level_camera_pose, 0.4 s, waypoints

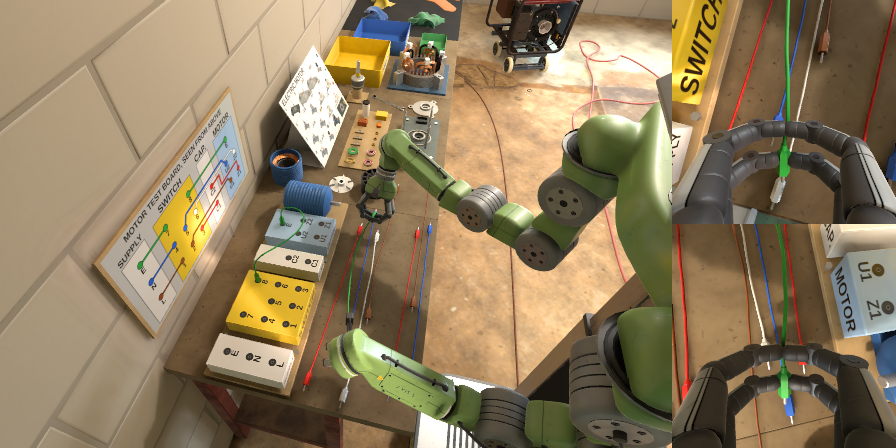R 101 971 841, -23 91 -35, -92 -9 38, 0, tips 19 -7 130, 18 6 129, -18 11 131, -18 -12 131. L 16 990 408, -3 93 37, 100 4 -3, 0, tips 19 5 129, 18 -4 129, -18 -12 129, -18 12 129. Base. Camera 1042, -1 76 65, 100 1 0
R525743460477591465408491538000t500500500i500500500m500500500r500500500 L504748352497593537600504497000t500500500i500500500m500500500r500500500 B500500500

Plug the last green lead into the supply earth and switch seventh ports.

R500731457461570440416499555000t500522478i500468469m500463465r500538465 L489738353486577563597499523000t500478481i500533467m500533471r500467471
